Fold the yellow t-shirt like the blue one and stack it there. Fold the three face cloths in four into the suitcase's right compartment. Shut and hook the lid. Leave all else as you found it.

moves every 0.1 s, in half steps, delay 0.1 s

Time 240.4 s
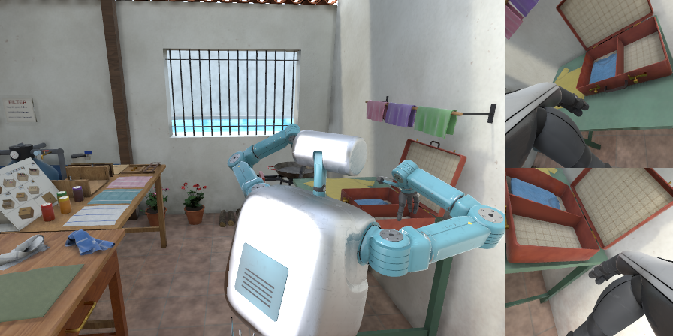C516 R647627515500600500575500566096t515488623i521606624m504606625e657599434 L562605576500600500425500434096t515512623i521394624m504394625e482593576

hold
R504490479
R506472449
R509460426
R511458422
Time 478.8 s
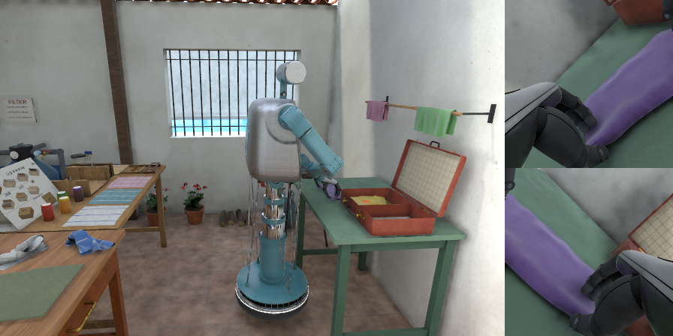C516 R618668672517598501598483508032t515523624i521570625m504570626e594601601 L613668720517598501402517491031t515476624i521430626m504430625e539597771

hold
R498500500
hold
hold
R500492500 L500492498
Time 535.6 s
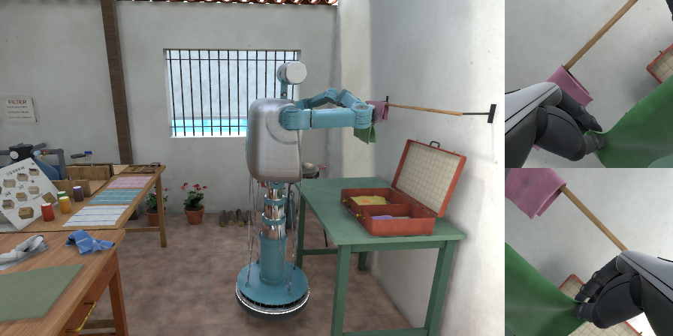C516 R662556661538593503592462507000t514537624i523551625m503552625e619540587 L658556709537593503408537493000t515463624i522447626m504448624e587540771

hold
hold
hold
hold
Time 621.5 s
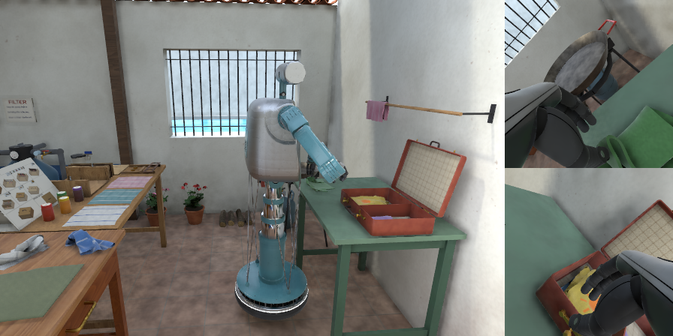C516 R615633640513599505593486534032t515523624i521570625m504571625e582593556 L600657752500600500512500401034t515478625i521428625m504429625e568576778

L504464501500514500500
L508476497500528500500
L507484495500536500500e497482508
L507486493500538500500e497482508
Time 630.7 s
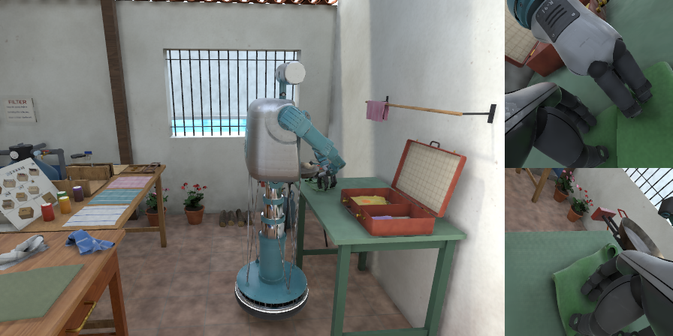C516 R612669709500600500450500587029t515525624i521569625m504569625e592585641 L626670724500600500443500582030t515476624i521430625m504431625e584563771

R500504500t500504500i500495500m500495500 Lt500496500i500504500m500505500
Rt500504500i500495500m500495500 Lt500496500i500504500m500505500
Rt500504500i500495500m500495500 Lt500495500i500504500m500505500
R498502500500500500500t500504500i500495500m500495500 L500504502t500495500i500504500m500505500
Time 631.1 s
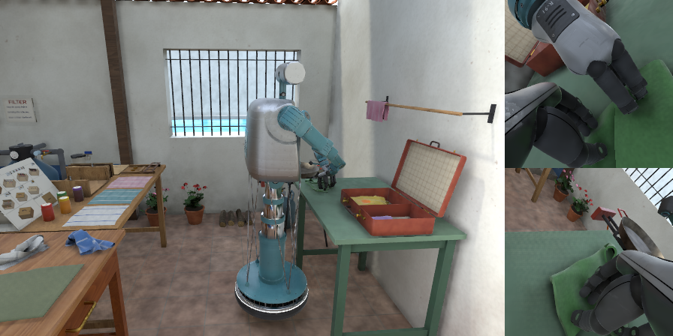C516 R612670709500600500450500587019t515530625i521563625m504563625e591585641 L625670725500600500443501582021t515472624i521434625m504437625e584563772

Rt500505500i500495500m500495500 Lt500495500i500504500m500505500
Rt500505500i500495500m500495500 Lt500495500i500504500m500505500
Rt500505500i500495500m500495500e494510497 Lt500495500i500504500m500505500
Rt499505500i500494500m500494500 Lt500494500i500504500m500505500
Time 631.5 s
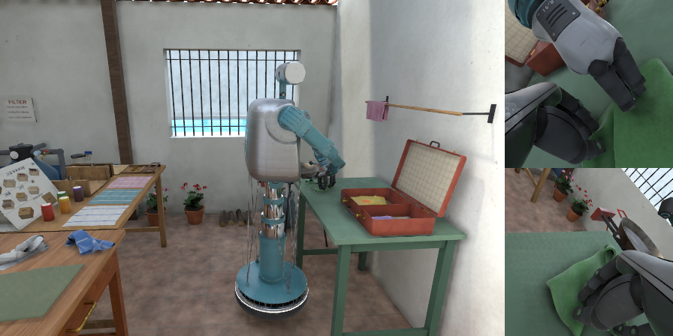C516 R612669709500600500450500587008t516535625i521557626m504558626e592585640 L625670725500600500443501582011t515467625i521440625m504443625e584563772

R502502498t499505500i500494500m500494500 L498502500t500494500i500505500m500505500
R502498500t500506499i500493499m500494499 L498498502t500494499i500505500m500505500
R502494500t500507499i500493498m500493499 L500494502t500493499i500505500m500505500
R502490500t500507499m500494499 L500490500t500491499i500506499m500506499
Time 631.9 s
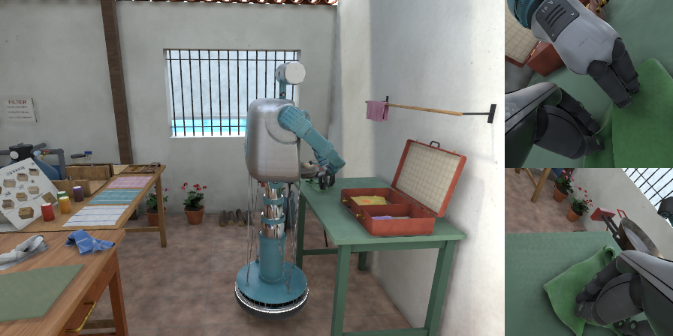C516 R612669709500600500450500587000t515539625i521551626m504552626e591587640 L625670725500600500443500582004t515464625i521444626m504447626e584562772

R502484500 L500484498t500496499i500507499m500506499
R500478500t500507499m501496499 L500478500i500507499m500503499
R500474500t501507498m501496498 L500472500i500507498
R498470500t502517493i499491496m501492496 L500468500t501484496i499507497m500506497
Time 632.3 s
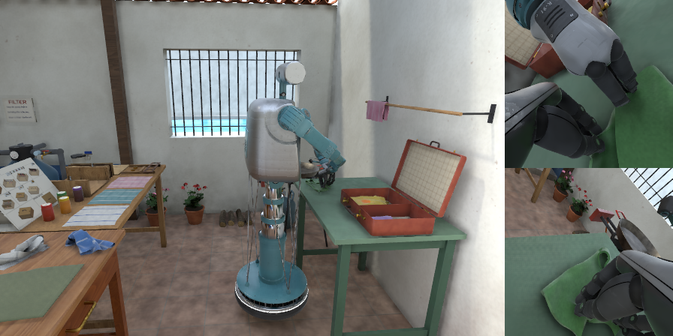C516 R612665709500600500450501587000t515540626i521550625m504550627e595587636 L625666725500600500443500582002t515466626i521448626m504449627e584559773

R500466500t503527488i498484493m501489494 L500466500t503473491i498512494m501510495
R500464500t503529486i498481491m501488493 L500466500t504465485i498518491m501513493
R498476500m501492495 L500478500
L500490500
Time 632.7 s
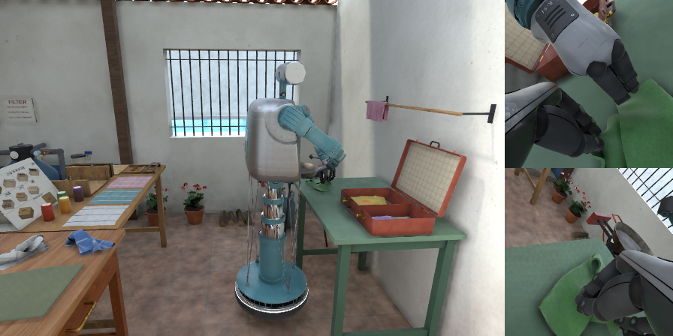C516 R612658709501600500450501587000t515545624i521551626m506546625e599585630 L625659725500600500442500582000t514463626i520448626m503448627e583553774

hold
R500500500t500511496i500491496m497501499 Li499519491
hold
Ri499491496m498501499
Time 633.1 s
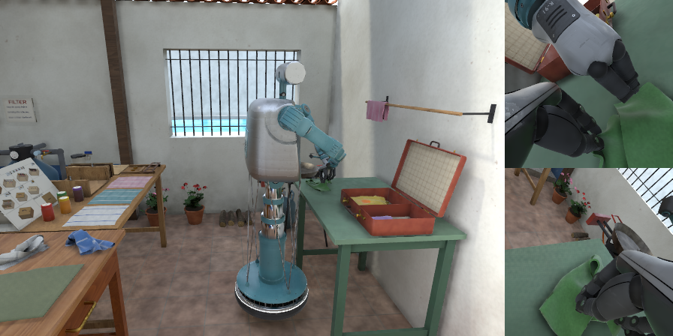C516 R612658709500600500450500587000t516544624i522551626m505546624e600585630 L625658725500600500442500582000t515463626i520448626m502450627e584552774

Rt501511495
Rt500507497i499494498m500501500
Rt500501499i500496499m499502501
Rt500500499i500497499m499502501
Rt500500499i499497499
hold
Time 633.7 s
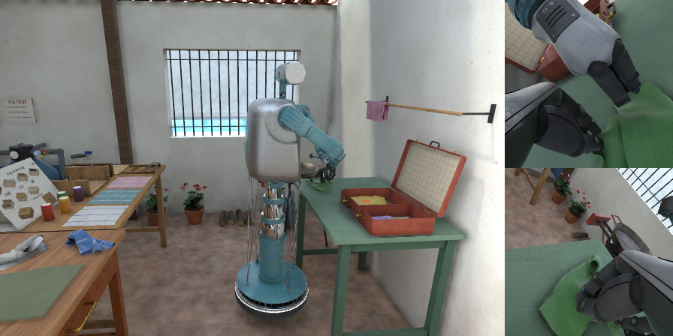C516 R612658709500600500450500587000t515544623i522552626m503548624e600585630 L625658725500600500443500582000t515463626i520448626m502450627e584552774

Rt500502499
R500500498i500498499 L502500498 B500501500
R501500494 L501500494 B500503500
R503500490m501500500 L501500490 B500505500
R503500488 L501502488 B500506500
